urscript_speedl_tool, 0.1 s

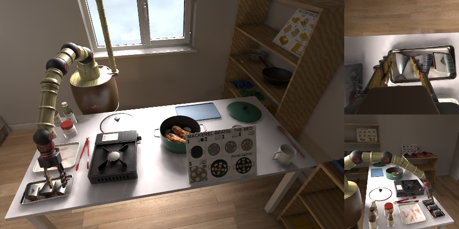R -626 948 573, 6 94 -35, -98 0 -18, 55. Base. Camera 1022, 0 63 77, 100 1 0

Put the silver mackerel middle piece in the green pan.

speedl(in_tool([-0.033, 0.001, 0.086, 0.00, 0.00, 0.00]), a=5)
rq_move(150)
set_base([0.000, 0.000, 0.00])
